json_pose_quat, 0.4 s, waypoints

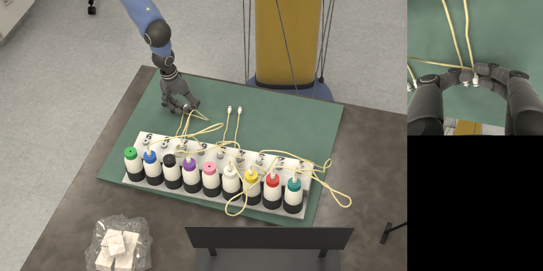R 747 -379 18, 3 17 -99, -31 -94 -17, 2, tips 0 -13 158, 15 6 160, -15 17 160. Base. Camera 2120 -38 1548, -63 -13 -77, -10 99 -8
{"arm": {"position": [0.747, -0.379, 0.018], "rotation": [0.085, -0.984, 0.158, -0.001], "gripper": 0.002, "thumb": [0.000, -0.013, 0.158], "index": [0.015, 0.006, 0.160], "middle": [-0.015, 0.017, 0.160]}, "base": [0.000, 0.000, 0.000]}

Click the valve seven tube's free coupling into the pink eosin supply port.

{"arm": {"position": [0.748, -0.378, 0.021], "rotation": [0.088, -0.983, 0.159, -0.002], "gripper": 0.000, "thumb": [0.000, -0.011, 0.157], "index": [0.015, 0.005, 0.159], "middle": [-0.015, 0.015, 0.159]}}
